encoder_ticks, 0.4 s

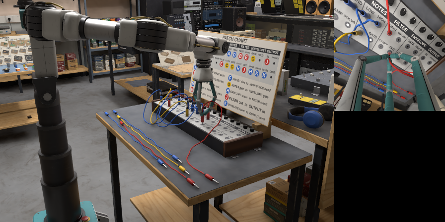R joints 84 42 -97 70 -91 78 -74, 618 -249 115, 0 0 -100, 21 -98 0, 4, tips 0 -8 199, 7 4 199, -8 5 199. Torso joints 453. Base. Camera -19 -1448 607, 34 88 -34, 93 -37 -2
3001,2529,947,2843,1013,2936,1207,4,0,-8,199,7,4,199,-8,5,199,453,0,0,2048

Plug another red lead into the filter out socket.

2980,2522,944,2826,1007,2915,1199,1,0,4,195,-7,-4,193,6,-4,193,453,0,0,2048
